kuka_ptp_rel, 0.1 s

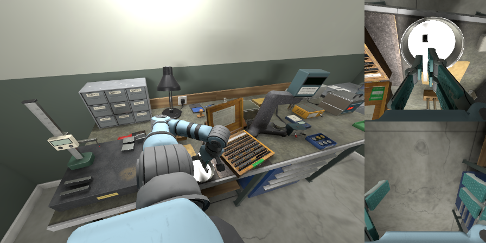R joints 70 0 45 0 -115 0, 553 -211 1077, 0 0 -100, 0 100 0, 120. L joints -8 66 140 60 -111 139, 232 377 1003, -1 21 -98, -100 -10 -1, 9. Torso joints 438. Camera 41 84 1529, 19 75 -63, 97 -25 0

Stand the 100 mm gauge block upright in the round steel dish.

R: PTP_REL {A1 -0.07, A2 -0.02, A3 0.19, A4 -0.01, A5 -0.11, A6 0.01}
L: PTP_REL {A1 -0.45, A2 0.55, A3 0.08, A4 0.27, A5 0.67, A6 0.46}
L: GRIP(0.1)
